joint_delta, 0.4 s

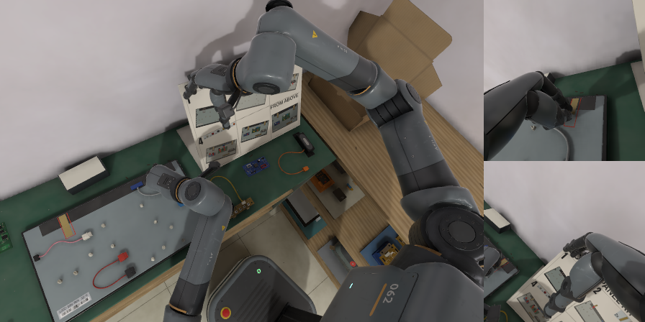R joints 67 62 -39 98 -117 86 -137, 602 -146 274, 0 0 -100, 100 0 0, 96, tips 17 -13 122, 29 106 124, 6 107 125, -18 107 121. L joints 36 17 -54 92 -9 -83 86, 619 0 36, 25 -7 -97, -91 -35 -21, 0, tips 17 -40 123, 24 -52 125, 6 -44 68, -13 -42 60. Torso joints 613. Base. Camera 367 117 733, 17 -43 -89, -72 -67 18

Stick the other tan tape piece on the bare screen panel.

R500500500499500500500500 L562453544426621426409500t501496499i500504499m500500500r500500499
